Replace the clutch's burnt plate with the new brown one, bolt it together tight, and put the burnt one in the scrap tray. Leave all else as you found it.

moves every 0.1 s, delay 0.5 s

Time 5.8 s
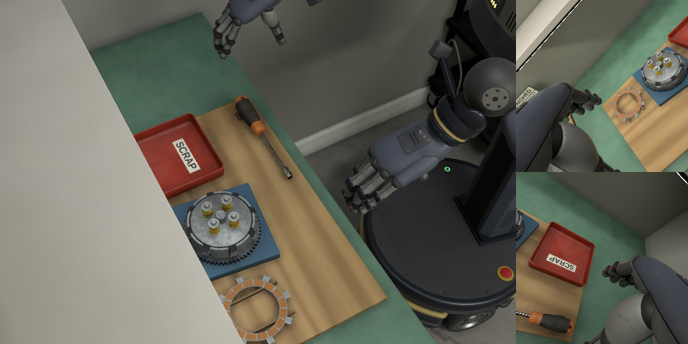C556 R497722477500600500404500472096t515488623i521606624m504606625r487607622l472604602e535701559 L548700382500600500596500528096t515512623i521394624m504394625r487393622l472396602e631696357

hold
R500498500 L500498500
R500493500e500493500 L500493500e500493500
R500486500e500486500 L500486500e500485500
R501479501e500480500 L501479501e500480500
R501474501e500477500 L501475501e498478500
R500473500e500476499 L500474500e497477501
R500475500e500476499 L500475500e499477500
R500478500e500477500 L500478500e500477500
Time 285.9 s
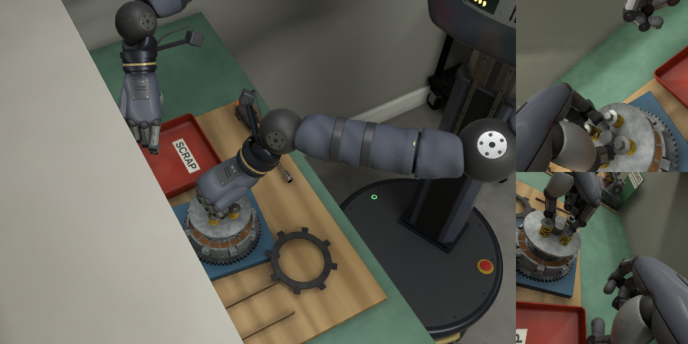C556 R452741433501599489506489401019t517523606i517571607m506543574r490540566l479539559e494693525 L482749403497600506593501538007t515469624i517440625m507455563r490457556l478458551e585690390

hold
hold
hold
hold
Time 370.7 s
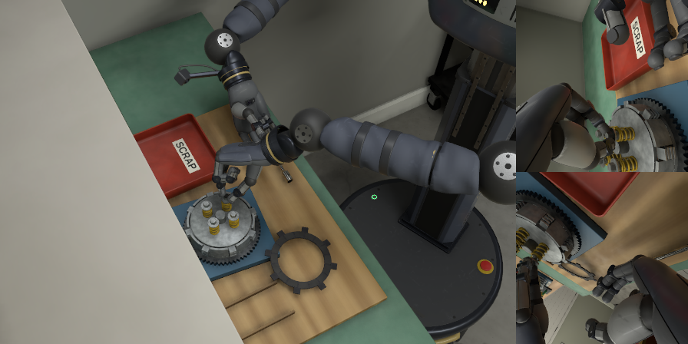C556 R502748438543479412509598481028t515525624i524568625m506568625r490540566l479539559e531716545 L486751410466582455583503444000t515463624i517442625m506455565r490458557l479459553e592695384

Lt500501500i500501500
Lt500501500i500498500
L501500500t500501500
hold
Lt500502500i500498500
Lt500503500i500498500
Lt500504500m500500502r500501501l500500501
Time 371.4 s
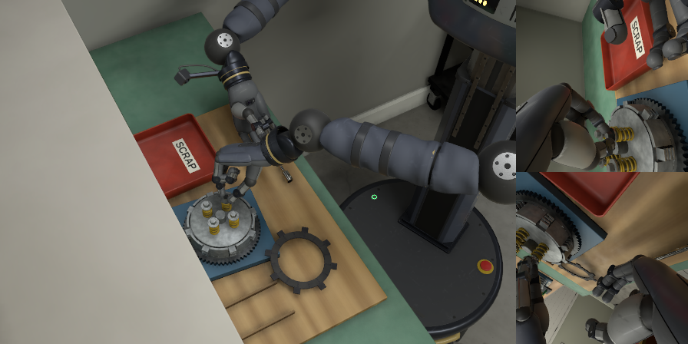C556 R502748438543479412509598481028t515525624i524568625m506568625r490540566l479539559e531716545 L486752410466582455583503444002t515465624i516441625m506455565r490458557l479459553e592696384

Li499498500m500502504r500500502
Lt500502500m500501503r500503504l501503503
L500498500m500502504r500501506l501502504
L500494500t500501500m500501504
L500491500i499499500r500499503l500500502
L500489500m500500502r500500502l500500502
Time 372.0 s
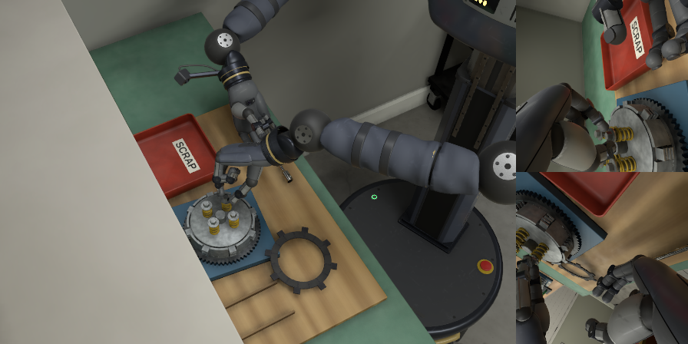C556 R502748438543479412509598481028t515525624i524568625m506568625r490540566l479539559e531716545 L486752410466582455583503444006t515468624i517438625m506455565r490458558l478459553e592696384

L500489500m500499502r500500502
L500490500l500500502
L501493500m500499502
L500496500
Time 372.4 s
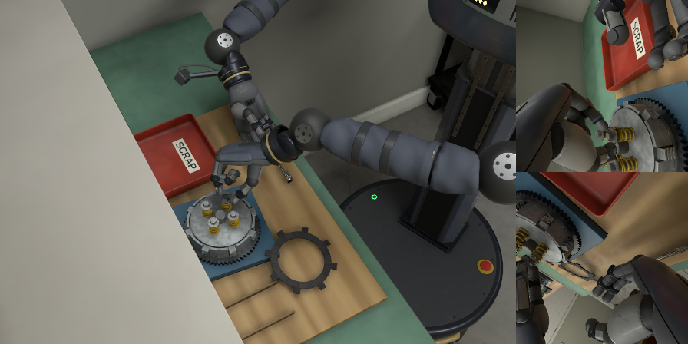C556 R502748438543479412509598481028t515525624i524568625m506568625r490540566l479539559e531716545 L486751410466582455583503444007t515469624i516437625m506458570r490460563l479461557e592695383

hold
hold
hold
L503493497503500501500t500503500i500498500
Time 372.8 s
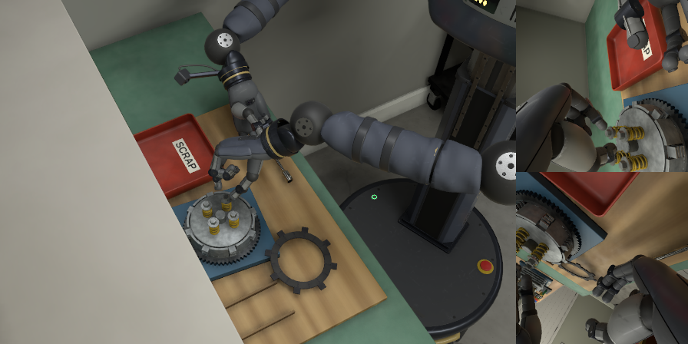C556 R502748438543479412509598481028t515525624i524568625m506568625r490540566l479539559e531716545 L486746410466582455583503444009t515470624i515436625m507457573r490460566l479461559e592694382

L506485492505500501500
L509479484509501503500
R501500499500499501500t500503500i500496500m500496500 L513478477513501504500
R499498497499495506500t500504500 L517484465520501505500
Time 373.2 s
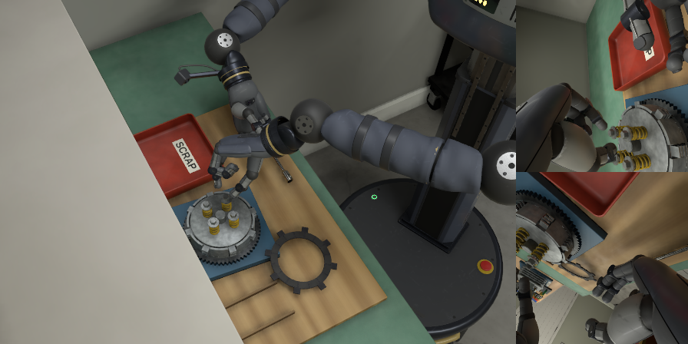C556 R502748438543479412509598481028t515525624i524568625m506568625r490540566l479539559e531716545 L486745410466582455583503444009t515470624i515436625m507457574r490460566l479461560e592693382

R497496495499491512500t500501500i499500500m501500500 L519491457524502507500
R494495494499489516500t500505499i499498499m500498499r500500499l500500499 L518496456523502507500e537496471
R494495493498487517500t500501500i500499500m500499500r499500500l500500501 L515499462520501506500e530504483
R494495493498485518500t500504499i500497500m500497500r500500499l500500499 L513500466519501505500e526519496
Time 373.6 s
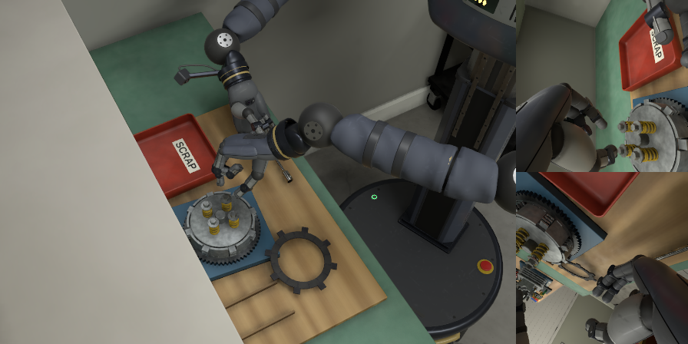C556 R502748438543479412509598481028t515525624i524568625m506568625r490540566l479539559e531716545 L488739406463585463582511444013t515473624i515434625m507457574r490460566l479461560e595692376

R494492492498483523500t500504499i500497500m500498500r500500497l500500497 L514501464520501506500e525533507
R493491490497479528500t500499500i500500501m500500501r500500501l500500501 L516501460522501507500
R493490488497477530500t500500501i500501500m500499500r500500501l500500501 L515501464519501507500
R493490487497477530500t500497501m500501500r500500502 L511501475513501505500
